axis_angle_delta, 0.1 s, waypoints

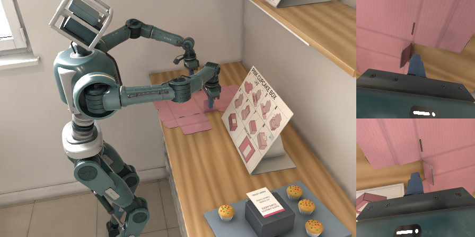R 570 -39 59, 0 13 -99, 2 99 13, 0. L 574 245 59, 1 -13 -99, 2 99 -13, 0. Base. Camera 36 -1446 984, 21 81 -55, 95 -29 -7

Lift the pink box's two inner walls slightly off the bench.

right position: -1.0 -3.9 0.0; rotation: 0.91 0.41 -0.02 0.6; gripper: 0.0
left position: -0.7 3.9 0.1; rotation: -1.00 0.09 -0.01 0.7
base: 0.0 0.0 0.0
